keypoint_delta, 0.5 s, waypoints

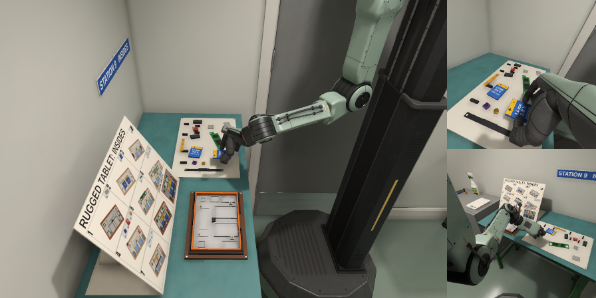R 12 719 899, -43 90 0, -1 0 100, 25, tips 22 26 129, 22 85 131, 8 54 76, -13 52 68. Camera 761, 2 61 79, 100 -3 0

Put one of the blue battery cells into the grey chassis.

R506490391500500518500499487t500511497i502488496m500500500r500500500
